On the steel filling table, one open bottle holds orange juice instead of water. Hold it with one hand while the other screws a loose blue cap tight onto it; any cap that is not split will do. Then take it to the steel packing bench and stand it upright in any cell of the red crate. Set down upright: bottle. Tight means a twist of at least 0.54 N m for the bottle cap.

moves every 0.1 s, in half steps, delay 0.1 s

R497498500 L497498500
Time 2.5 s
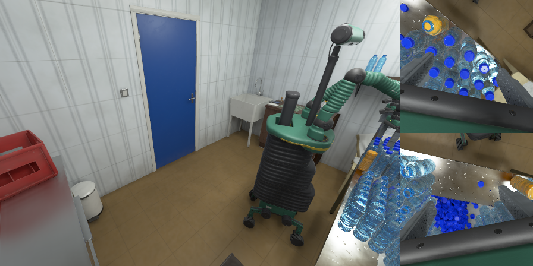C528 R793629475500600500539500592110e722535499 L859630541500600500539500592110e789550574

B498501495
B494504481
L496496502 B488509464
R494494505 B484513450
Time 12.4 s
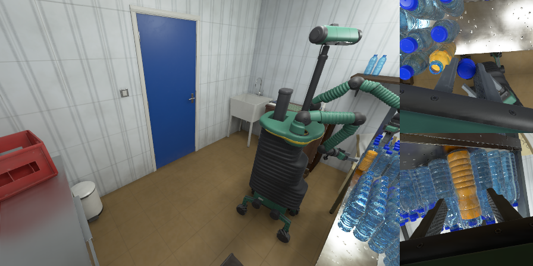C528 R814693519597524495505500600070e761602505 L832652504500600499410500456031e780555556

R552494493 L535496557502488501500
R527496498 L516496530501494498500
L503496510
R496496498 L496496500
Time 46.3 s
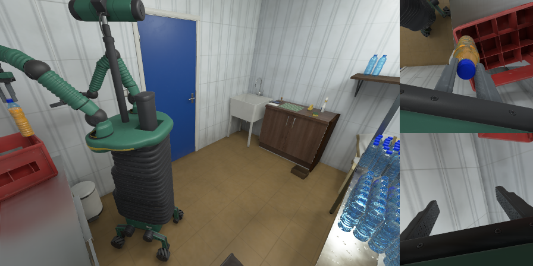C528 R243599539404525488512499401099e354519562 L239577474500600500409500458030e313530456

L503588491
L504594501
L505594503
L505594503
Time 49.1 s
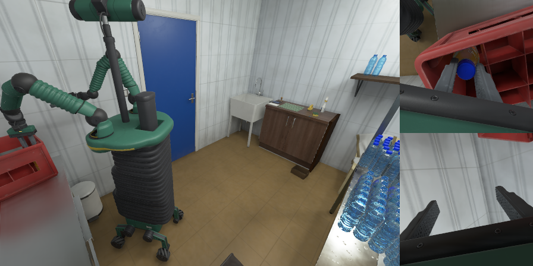C528 R244599539404525488512500401099e354519562 L238653471500600500409500458031e301543447

hold
L504490501
L506470501
L504448501
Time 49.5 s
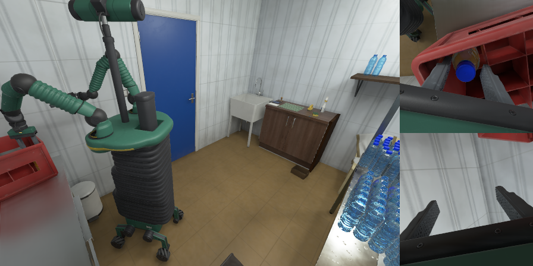C528 R243599539404525488512500401099e354519562 L238654471500600500409500458052e300543447

L502428502
L502414502e526476498
L502410502
L504414501
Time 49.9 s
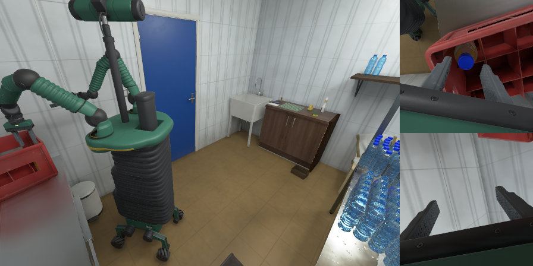C528 R243599539404525488512500401099e354519562 L238640471499600500409499458052e306538448

L505426503
L505442503
L502466502
hold
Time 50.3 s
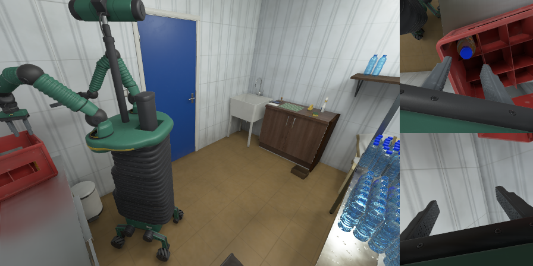C528 R244599539404525488512500401099e354519562 L238625471499600500409499458052e311533449

L502496502
hold
hold
hold
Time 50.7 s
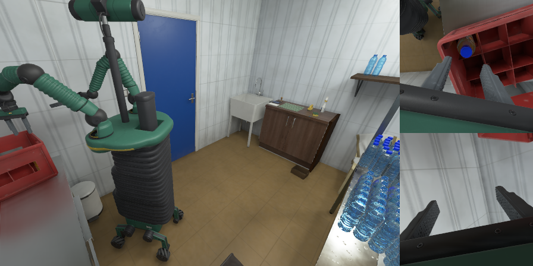C528 R243599539404525488512500401099e354519562 L238624471500600500409500458052e311533449

L502496502
hold
hold
L502498502
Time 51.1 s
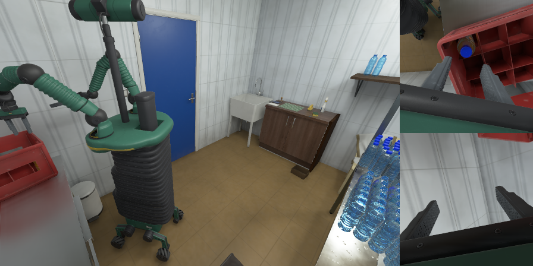C528 R243599539404525488512500401099e354519562 L238624471500600500409500458052e311533449

hold
hold
hold
hold
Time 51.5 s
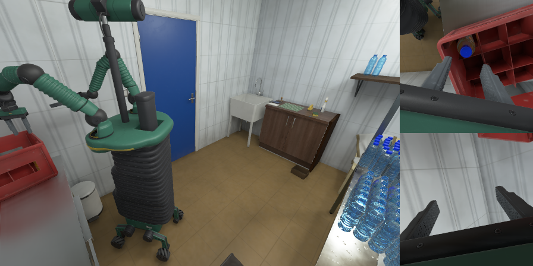C528 R243599539404525488512500401099e354519562 L238624471500600500409500458052e310534449

done
